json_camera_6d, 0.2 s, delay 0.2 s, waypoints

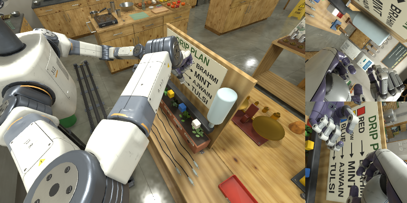R 121 -96 552, 52 54 66, 7 -80 59, 11, tips 17 28 106, 18 66 108, 6 44 74, -10 40 66, -21 39 60. L 57 -140 598, 25 21 -94, -50 -81 -31, 11, tips 17 -28 106, 18 -66 108, 6 -44 74, -10 -40 66, -21 -39 60. Base. Camera 885, -5 -64 -77
{"right": {"position": [0.121, -0.096, 0.552], "rotation": [-0.851, 0.259, 0.456, 0.074, -0.800, 0.595], "gripper": 0.011, "thumb": [0.017, 0.028, 0.106], "index": [0.018, 0.066, 0.108], "middle": [0.006, 0.044, 0.074], "ring": [-0.010, 0.040, 0.066], "little": [-0.021, 0.039, 0.060]}, "left": {"position": [0.057, -0.140, 0.598], "rotation": [0.828, -0.552, 0.100, -0.500, -0.807, -0.315], "gripper": 0.011, "thumb": [0.017, -0.028, 0.106], "index": [0.018, -0.066, 0.108], "middle": [0.006, -0.044, 0.074], "ring": [-0.010, -0.040, 0.066], "little": [-0.021, -0.039, 0.060]}, "base": [0.000, 0.000, 0.000]}

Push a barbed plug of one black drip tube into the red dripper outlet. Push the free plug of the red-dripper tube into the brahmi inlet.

{"right": {"position": [0.122, -0.087, 0.605], "rotation": [-0.841, 0.306, 0.446, -0.004, -0.828, 0.561], "gripper": 0.012, "thumb": [0.017, 0.028, 0.106], "index": [0.018, 0.066, 0.107], "middle": [0.006, 0.044, 0.075], "ring": [-0.010, 0.040, 0.066], "little": [-0.021, 0.039, 0.058]}, "left": {"position": [0.059, -0.147, 0.627], "rotation": [0.808, -0.447, 0.384, -0.409, -0.895, -0.179], "gripper": 0.012, "thumb": [0.017, -0.028, 0.106], "index": [0.018, -0.066, 0.107], "middle": [0.006, -0.044, 0.074], "ring": [-0.010, -0.040, 0.066], "little": [-0.021, -0.039, 0.060]}, "base": [0.000, 0.000, 0.000]}
